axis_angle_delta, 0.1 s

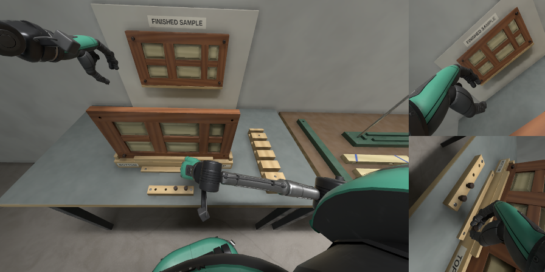R 387 -101 828, 39 -48 -79, 51 82 -24, 7, tips 15 35 125, 24 57 126, 6 58 125, -10 43 57, -22 41 52. L 626 117 1145, 38 -20 -90, -80 41 -43, 42, tips 15 -18 124, 23 -75 125, 6 -75 125, -10 -40 66, -22 -39 60. Base. Head -18 41. Camera 122 -26 1324, 65 -23 -72, -31 -95 3

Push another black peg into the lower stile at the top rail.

right position: -2.3 -3.1 -0.3; rotation: -0.67 -0.73 0.14 7.2; gripper: 0.0; thumb: 0.1 0.8 -0.3; index: -0.1 -0.4 -0.2; middle: 0.0 -0.3 -0.1; ring: 0.0 0.0 0.0; little: 0.0 0.0 0.0
left position: 0.0 0.0 0.0; gripper: 4.2; thumb: 0.0 0.0 0.0; index: 0.0 -0.1 0.0; ring: 0.0 0.0 0.0; little: 0.0 0.0 0.0
base: 0.0 0.0 0.0
